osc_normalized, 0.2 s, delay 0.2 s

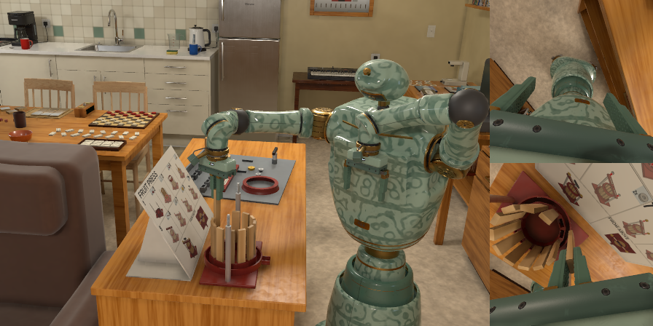R 585 -250 195, 0 0 -100, 12 -99 0, 9. L 288 73 226, 0 0 -100, 0 -100 0, 110. Base. Camera 1534 828 832, -66 -67 -35, -72 70 2

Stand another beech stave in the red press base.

[0.009, 0.013, -0.075, 0.000, 0.000, 0.000, 0.99, 0.000, 0.000, 0.000, 0.000, 0.000, 0.000, -1.00, 0.000, 0.000, 0.000]
